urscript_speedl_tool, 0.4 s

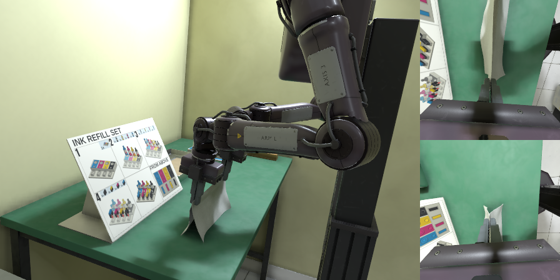R 81 381 1015, -11 99 5, 90 12 -42, 2. L -7 385 821, -9 99 5, 90 11 -42, 2. Base. Camera 499, 2 25 97, 100 -9 0

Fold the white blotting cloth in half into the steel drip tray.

speedl(in_tool([0.035, -0.063, -0.085, 0.33, -0.03, -0.06]), a=5) # right
rq_move(255) # right
speedl(in_tool([0.033, -0.049, -0.093, 0.34, -0.03, -0.05]), a=5) # left
rq_move(252) # left
set_base([0.000, 0.000, 0.000])
